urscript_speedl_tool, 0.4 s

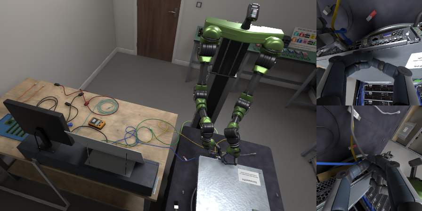R 544 1175 709, 72 62 -31, 69 -66 30, 0, tips 0 -7 145, 12 4 147, -12 6 147. L 578 1167 624, -26 89 -38, 80 -1 -59, 0, tips 0 6 128, 12 -2 126, -12 -3 130. Base. Camera 2107, 6 70 71, 100 -8 0

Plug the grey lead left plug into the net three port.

speedl(in_tool([0.008, -0.015, 0.015, 0.42, -0.11, -0.41]), a=5) # right
rq_move(255) # right
set_thumb([0.000, 0.000, 0.000]) # right
set_index([0.000, 0.000, 0.000]) # right
set_middle([0.000, 0.000, 0.000]) # right
speedl(in_tool([0.000, 0.000, 0.000, 0.00, 0.00, 0.00]), a=5) # left
rq_move(255) # left
set_thumb([0.000, 0.000, 0.000]) # left
set_index([0.000, 0.000, 0.000]) # left
set_middle([0.000, 0.000, 0.000]) # left
set_base([0.000, 0.000, 0.000])
